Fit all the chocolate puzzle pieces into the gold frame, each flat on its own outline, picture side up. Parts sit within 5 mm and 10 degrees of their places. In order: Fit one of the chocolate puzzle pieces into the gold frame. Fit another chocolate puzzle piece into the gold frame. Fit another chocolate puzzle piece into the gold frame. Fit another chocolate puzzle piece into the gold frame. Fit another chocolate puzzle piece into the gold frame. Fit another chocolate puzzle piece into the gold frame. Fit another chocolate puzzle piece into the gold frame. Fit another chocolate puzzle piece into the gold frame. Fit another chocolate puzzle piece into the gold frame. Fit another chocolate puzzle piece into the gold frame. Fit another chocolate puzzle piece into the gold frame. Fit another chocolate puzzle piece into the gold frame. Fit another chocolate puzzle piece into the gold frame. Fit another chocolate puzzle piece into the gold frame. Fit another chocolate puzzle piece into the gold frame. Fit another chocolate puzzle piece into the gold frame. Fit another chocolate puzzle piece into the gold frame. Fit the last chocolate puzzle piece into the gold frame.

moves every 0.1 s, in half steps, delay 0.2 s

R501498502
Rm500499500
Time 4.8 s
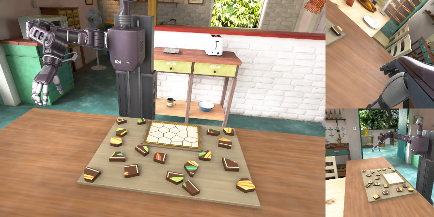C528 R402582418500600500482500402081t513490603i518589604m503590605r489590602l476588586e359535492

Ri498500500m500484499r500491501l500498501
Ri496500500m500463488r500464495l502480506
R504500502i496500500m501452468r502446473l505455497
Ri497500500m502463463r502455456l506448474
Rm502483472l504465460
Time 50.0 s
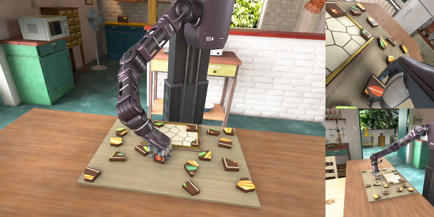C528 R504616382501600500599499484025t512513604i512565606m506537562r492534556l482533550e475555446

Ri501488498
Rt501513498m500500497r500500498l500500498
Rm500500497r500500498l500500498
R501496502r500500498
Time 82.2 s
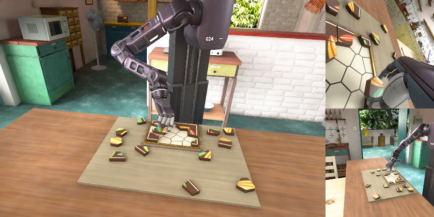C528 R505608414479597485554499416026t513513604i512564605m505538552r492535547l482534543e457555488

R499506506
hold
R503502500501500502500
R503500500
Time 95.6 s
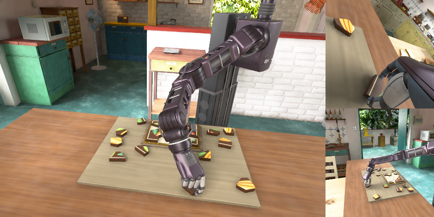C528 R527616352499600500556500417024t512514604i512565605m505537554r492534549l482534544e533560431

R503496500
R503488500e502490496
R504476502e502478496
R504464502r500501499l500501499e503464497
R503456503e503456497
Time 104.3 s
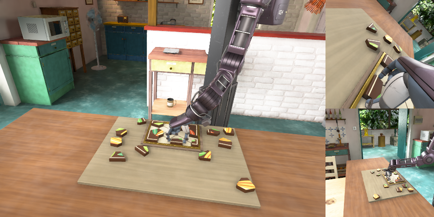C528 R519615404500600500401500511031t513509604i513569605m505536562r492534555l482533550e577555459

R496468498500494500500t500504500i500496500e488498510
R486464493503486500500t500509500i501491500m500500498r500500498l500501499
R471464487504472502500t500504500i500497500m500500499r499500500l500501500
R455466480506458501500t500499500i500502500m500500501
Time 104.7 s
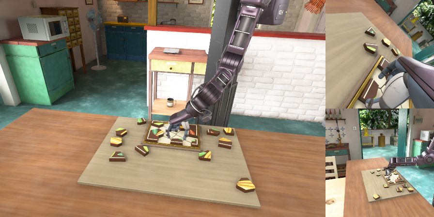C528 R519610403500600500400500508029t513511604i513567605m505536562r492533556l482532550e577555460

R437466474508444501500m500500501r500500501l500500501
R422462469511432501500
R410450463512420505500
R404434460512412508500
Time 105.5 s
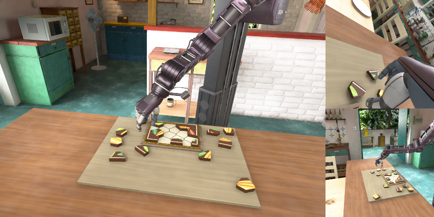C528 R489590392489599510432500427028t513511604i513567605m505537562r492533556l482533550e545540463

R429388468503432510500
R445404475501444510500
R462424482501458507500
R478450489498474504500
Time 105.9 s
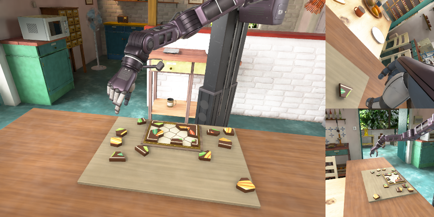C528 R472569385477597506476501403028t513511604i513567605m505537562r492533556l482533550e527518459

R491472495500486503500
hold
hold
hold
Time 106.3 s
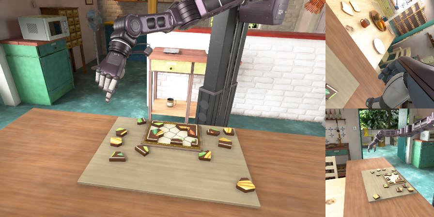C528 R467560383474597502493500400028t513511604i513568605m505537562r492533556l482533550e524510453

hold
hold
R506498501
R507498499
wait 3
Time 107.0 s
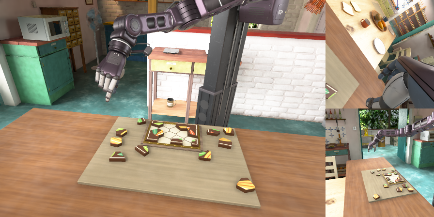C528 R467560382474597502493500400028t513511604i513568605m505537562r492533556l482533550e524510453

R504500502
R504508502e501510494
R506518501e501522494
R506530501e501534494
R504540499e501538492
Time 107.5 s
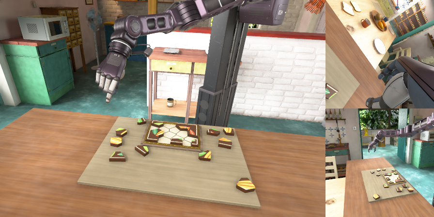C528 R467561383474597502493500400028t513511604i513568605m505537562r492533556l482533550e524510453

R503552500e502544490
R503554500e504548489
R504548502e502548493
R504542502e501544494
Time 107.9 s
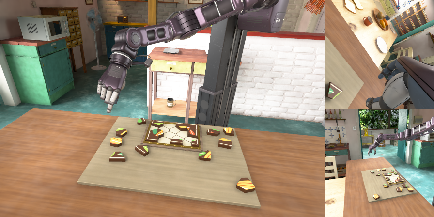C528 R467570382474597502493500400028t513511604i513568605m505537562r492533556l482533550e524518452

R506542501e501542494
R506540501e501542494
R506542501e501542494
R504540502e501542494
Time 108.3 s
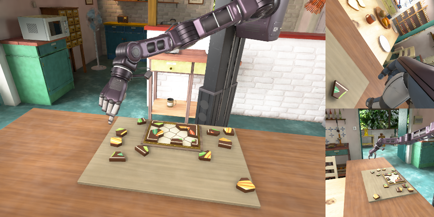C528 R467580382474597502493500400028t513511604i513568605m505537562r492533556l482533550e524527452

R504540502e501540494
R503538500e501538494
R503540500e501542494
R504542499e501546494
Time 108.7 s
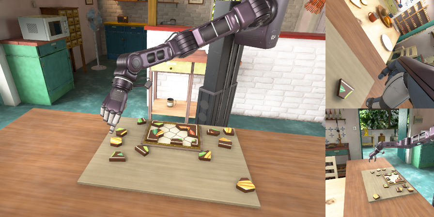C528 R467588382474597502493500400028t513511604i513568605m505537562r492533556l482533550e524536452

R506544501e502546496
R504542502e501542494
R504540502e501540494
R506536501e501540494
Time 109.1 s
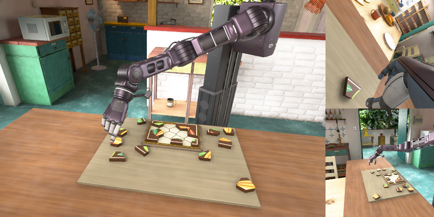C528 R467597382474597502493500400028t513511604i513568605m505537562r492533556l482533550e524544452

R506536501e501538494
R503536500e501536494
R503538500e501540494
R503534500e497540497
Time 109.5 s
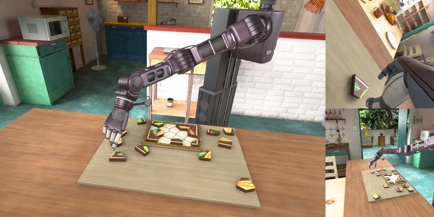C528 R467604383474597502493500400028t513511604i513568605m505537562r492533556l482533550e524552452

R504526502e497536500
R504514502e499522498
Re500508497
hold
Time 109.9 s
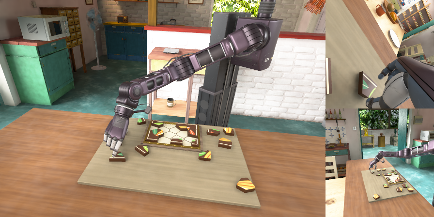C528 R467611383474597502493500400028t513511604i513568605m505537562r492533556l482533550e524560452

hold
R503508497500498500500
R502518496
R503524495500498500500
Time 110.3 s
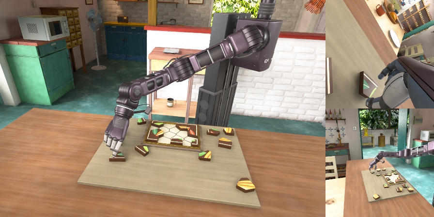C528 R467611383474597502493500400028t513511604i513568605m505537562r492533556l482533550e524561453

R503522497t500506500i500494500
R503514500i500490500
R504506502i500495500
R504502502t499500500i500499500
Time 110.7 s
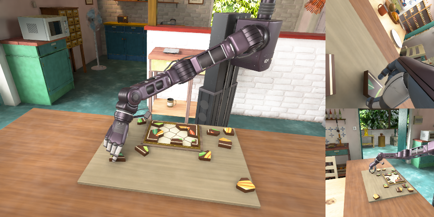C528 R467616382474597502494500400025t513514604i513565605m505537562r492533556l482533550e525562449

Rt500505499i500496499r500500499l500500499
Rt501509498i501491498m500500498r500500498l500500498
Rt501512498i501488498m500500497r500500497
Rl501500498
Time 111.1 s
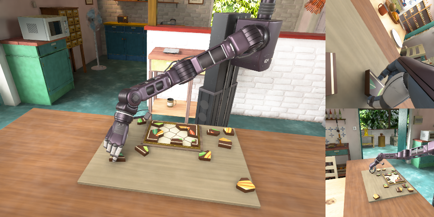C528 R467616382474597502494500400021t512516604i513562605m505536562r492533555l482533550e526562449

Rt501512498i501488498m500500497r500500498l501500498
Rm500500497r500500498
R504496502r500500498l500500498
R504488502e502488493
R506478501m500500497r500500498l500500498e502476493
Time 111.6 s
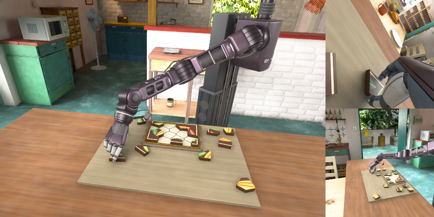C528 R467616382474597502494500400020t513517604i512561605m505537558r492533552l483533547e526562449

R504464499e501462492
R506454501e499456496
R504444502m500501498r500501498l500501498e499450498
R504440502e499448498
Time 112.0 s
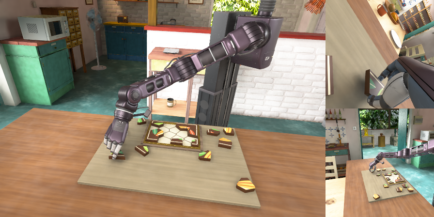C528 R467613382474597502494500400020t513517604i512561605m505537555r492533550l482533545e526558449

R504442502e499448498
R506446501e501450494
R506448501r499501499l500501499e501450494
R504450499e502450493
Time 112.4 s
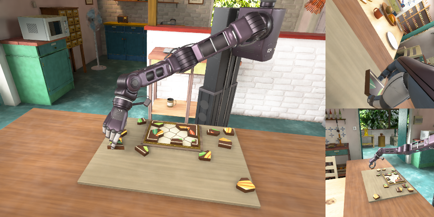C528 R466602382474597502494500400020t513517604i512561605m505538553r492534548l482534543e525549449

R504450499e501450494
R504452502e502452493
R504450502t500512498r500501500e501452494
R504452502e502450493
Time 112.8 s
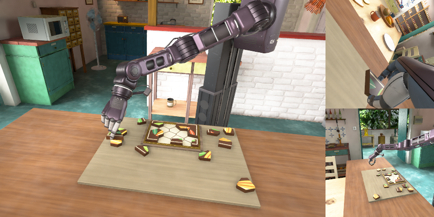C528 R466592382474597502494500400020t513517604i512561605m505538553r491535547l482535542e525539449

R506450501e501450494
R506450501e502450493
R506448501e501450494
R506450501e502450493
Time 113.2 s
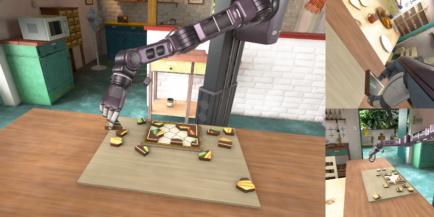C528 R466583382474597502494500400020t512517604i512561605m505538553r491536547l482535542e525529449

R506448501e501450494
R504448502e501448494
R504454502e501450492
R504462502e504454486
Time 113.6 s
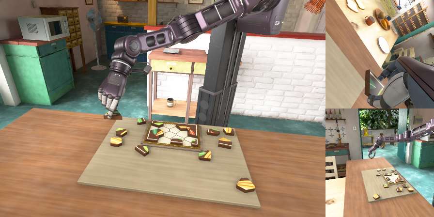C528 R467573382474597502494500400020t512517604i512561605m505538553r491536547l482535542e525520449

R506474501e503468487
hold
hold
hold
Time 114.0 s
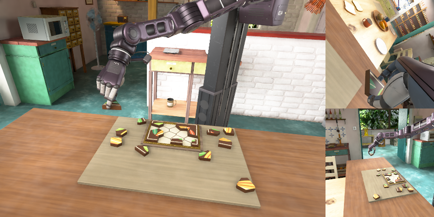C528 R466565382474597501494500400020t512517604i512561605m505538553r491536547l482535542e526511449

hold
hold
R507500505500504500500
R512506511500510500500
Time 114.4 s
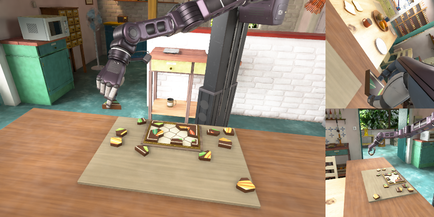C528 R466565382474597502494500400020t512517604i512561605m505538553r491536547l482535542e526511449

R518518522500522500500
R524528532500534500500
R534542544500548500500
R543554555500560500500
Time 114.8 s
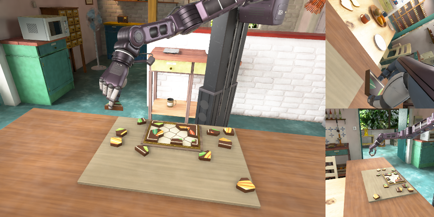C528 R468568384475597504484500401020t512517604i512561605m505538553r491536547l482535542e525513453

R550564563499572498500
R552572572499582498500e560586538
R554578577500588500500
R555582582501592502500
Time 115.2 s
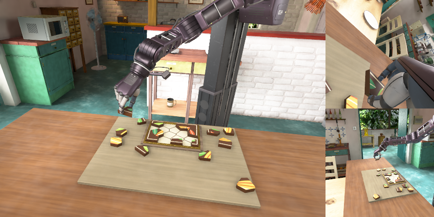C528 R476579396479597514445500416020t512517604i512561605m505538553r491536547l482535542e529524466

R555582582501592502500
R552578579500588500500
R549572574500582500500
R541562565503572500500
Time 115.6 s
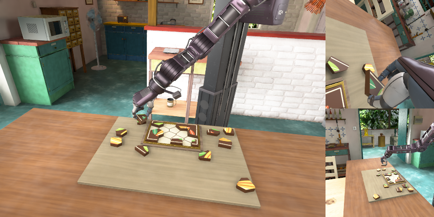C528 R487595412491597523407500463020t512517604i512561605m505538553r491536547l482535542e544540470

R533552553503558500500
R527540542503544500500
R520526527502530499500
R513514518500518500500
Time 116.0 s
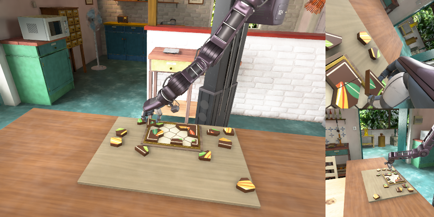C528 R495607424502597525400500508020t512517604i512561605m505538553r491536547l482535542e555547466

R506504508500508500500
hold
hold
hold
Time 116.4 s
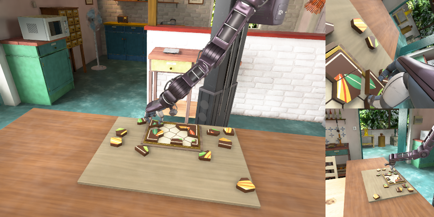C528 R497610427505597525402500519020t512517604i512561605m505538553r491536547l482535542e557548465

hold
R500498500
hold
R500498500
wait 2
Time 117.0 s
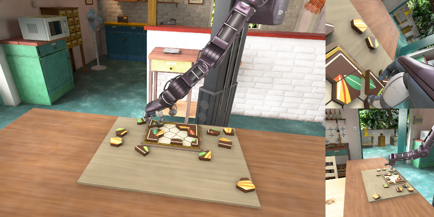C528 R496610427505597525402500519020t512517604i512561605m505538553r491536547l482535542e557548465

hold
R504504499
R504508499500502500500
R504510499
R504510499
R507510499
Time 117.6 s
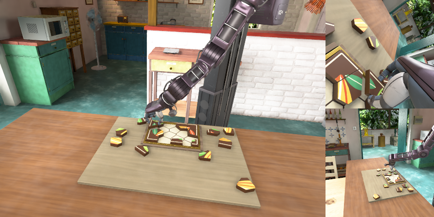C528 R496611427506597525402501520020t512517604i512561605m505538553r491536547l482535542e557548464

R508508501
R508508501
R506508501
R500506500
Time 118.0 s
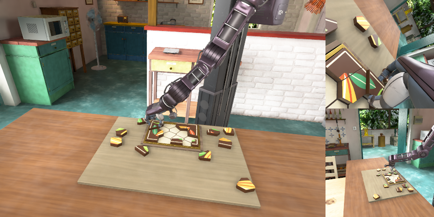C528 R497613427506597525402501520020t512517604i512561605m505538553r491536547l482535542e558548463

R497504500
hold
R503502500t500509499i501491499
Rt500503500i501497500
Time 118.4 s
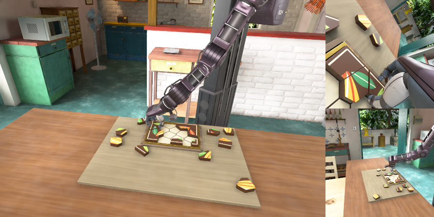C528 R497615427506597525402501520020t512517604i512561605m505538553r491536547l482535542e557548462

Rt500499500i500501500
Rt500497500i500503500
Rt500496500i500505500
hold
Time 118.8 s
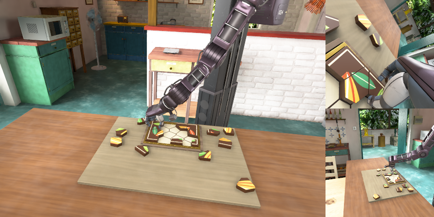C528 R497615427505597525402500520022t512515605i512562605m505538553r491536547l482535542e557548462

hold
Ri500504500
Rm500500502r500500501l500500501
Rm500499503l500499502
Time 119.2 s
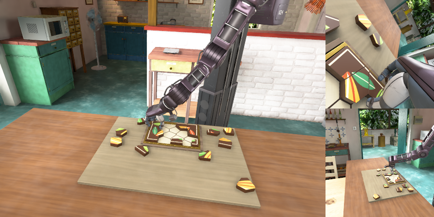C528 R497615427505597525402500520027t512512605i512565605m505538553r491536547l482535542e557548462

hold
Rt500501500r500500501
Ri500499500m500500502r500500501l500500501
Ri501499500m500500504r500500503l500500502
